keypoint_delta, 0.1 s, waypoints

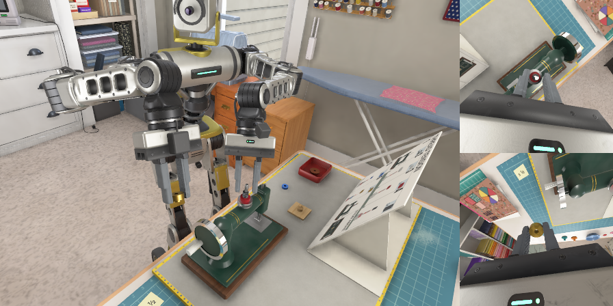R -78 360 407, 17 89 -42, 75 16 64, 27. L 63 434 523, -2 88 -48, -100 0 4, 28. Base. Camera 1519, 3 55 84, 100 -6 0

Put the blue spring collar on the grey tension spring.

R500500500506501506492498494 L500479500500501500500501500 B501499500
